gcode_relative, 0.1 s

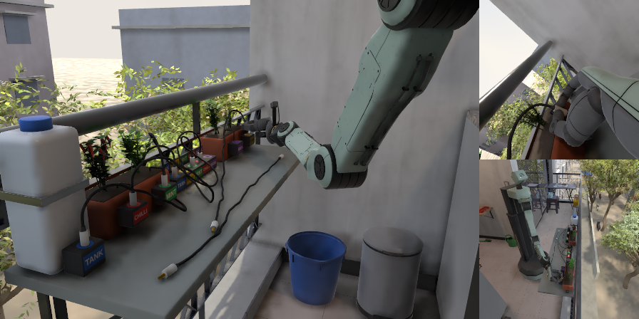R 810 -371 93, 95 28 -12, 28 -96 -4, 1, tips 23 41 128, 25 68 131, 8 54 76, -14 52 68. Base. Camera -155 613 371, 68 -68 -28, -70 -71 0

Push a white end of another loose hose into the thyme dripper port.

G91 G1 X-0.3 Y-0.6 Z-1.5 A0.5 B0.1 C0.2 S0.5
